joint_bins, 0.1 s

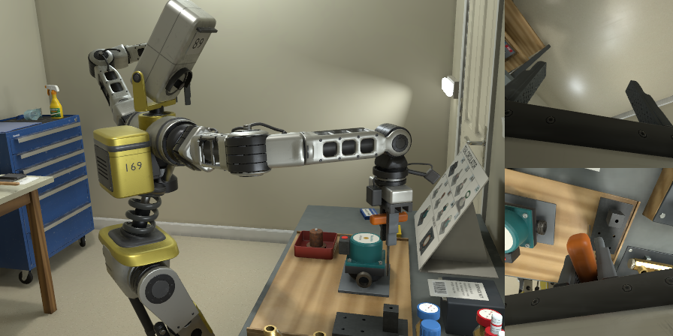R joints 48 103 -50 83 -81 90 6, 291 -619 202, 0 0 -100, -39 -92 0, 17. L joints 13 130 -1 95 131 -98 4, 311 448 404, 0 0 -100, 0 100 0, 110. Torso joints 413. Base. Camera -445 -1285 615, 51 82 -25, 85 -53 -4

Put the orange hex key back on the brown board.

129 132 121 121 133 124 77 1 128 128 128 128 128 128 128 255 128 128 128 128
